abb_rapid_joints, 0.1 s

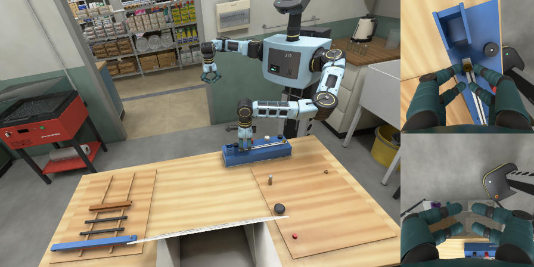R joints 95 87 -81 126 -81 101 70, 362 -341 234, 0 0 -100, -87 50 0, 13, tips 19 -15 109, 19 14 109, -19 15 109, -19 -15 109. L joints 69 28 -70 78 -110 95 -88, 543 136 95, 0 0 -100, -70 -72 0, 17, tips 19 16 130, 19 -17 131, -19 -10 128, -19 10 128. Torso joints 715. Base. Camera 1083 678 770, -39 -70 -60, -81 57 -14
T_ROB_R: MoveAbsJ [94.9,86.9,-80.6,125.7,-81.4,101.3,69.7], vmax, fine, tool0;
T_ROB_R: g_MoveTo 12.7;
T_ROB_R: Set_thumb [18.6,-14.7,108.9];
T_ROB_R: Set_index [18.6,14.1,108.8];
T_ROB_R: Set_middle [-18.6,14.8,108.8];
T_ROB_R: Set_ring [-18.6,-14.8,108.7];
T_ROB_L: MoveAbsJ [68.8,27.5,-70.2,77.9,-110.3,94.7,-88.0], vmax, fine, tool0;
T_ROB_L: g_MoveTo 17.2;
T_ROB_L: Set_thumb [18.9,16.5,130.0];
T_ROB_L: Set_index [18.6,-17.0,130.6];
T_ROB_L: Set_middle [-18.6,-9.8,128.4];
T_ROB_L: Set_ring [-18.6,9.8,128.2];
Set_torso [715.0];
Set_base [0.0,0.0,0.0];

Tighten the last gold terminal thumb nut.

T_ROB_R: g_MoveTo 12.5;
T_ROB_R: Set_thumb [18.6,-14.1,108.8];
T_ROB_R: Set_index [18.6,14.2,108.8];
T_ROB_R: Set_middle [-18.6,14.0,108.4];
T_ROB_R: Set_ring [-18.6,-14.4,108.3];
T_ROB_L: MoveAbsJ [66.1,25.9,-66.9,79.2,-113.4,96.8,-46.8], vmax, fine, tool0;
T_ROB_L: g_MoveTo 18.8;
T_ROB_L: Set_thumb [18.9,17.5,131.0];
T_ROB_L: Set_index [18.6,-17.7,130.6];
T_ROB_L: Set_middle [-18.6,-16.8,130.4];
T_ROB_L: Set_ring [-18.6,16.8,130.2];
Set_base [-0.1,0.0,0.0];
